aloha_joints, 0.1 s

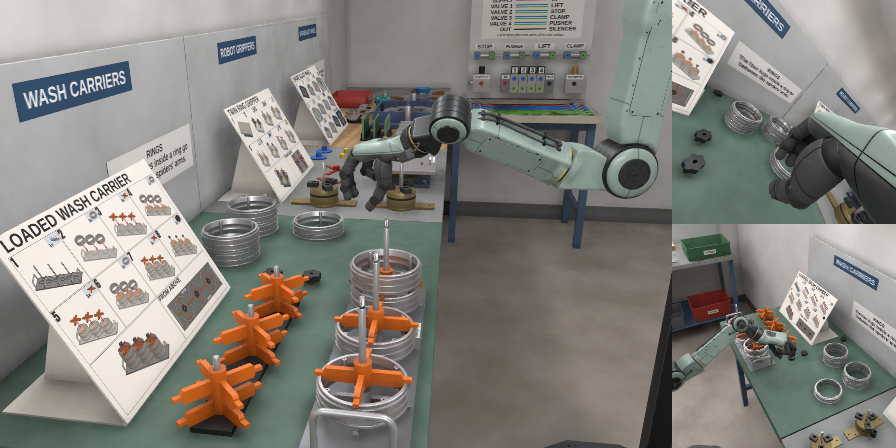R joints -11 -2 115 -36 -70 40, 597 -14 154, 27 -17 -95, 82 -48 32, 32, tips 19 31 149, 31 81 150, 8 82 150, -13 48 80. Torso joints 777. Base. Camera 449 1183 543, 16 -92 -35, -99 -16 -2
[-0.195, -0.037, 2.013, -0.632, -1.227, 0.705, 0.28, 0.019, 0.031, 0.149, 0.031, 0.081, 0.150, 0.008, 0.082, 0.150, -0.013, 0.048, 0.080, 0.777, 0.000, 0.000, 0.000]

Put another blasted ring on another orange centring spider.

[-0.097, -0.002, 1.908, -0.624, -1.126, 0.711, 0.28, 0.019, 0.031, 0.149, 0.031, 0.081, 0.150, 0.008, 0.082, 0.150, -0.013, 0.048, 0.079, 0.777, 0.000, 0.000, 0.000]
